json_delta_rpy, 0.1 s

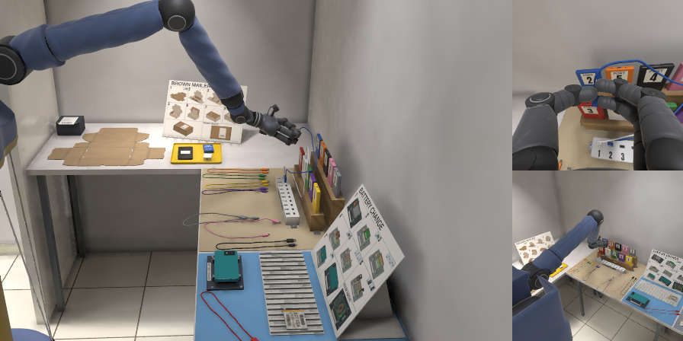R 382 -1216 249, 24 -89 -38, -96 -16 -23, 0, tips 0 -12 159, 15 5 159, -15 11 160. Base. Camera -1654 -1014 1012, 91 -2 -42, -1 -100 3

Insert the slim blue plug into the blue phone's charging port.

{"arm": {"position": {"x": 12.4, "y": -11.9, "z": 7.6}, "rotation": {"roll": -5.4, "pitch": 3.1, "yaw": 1.1}}}
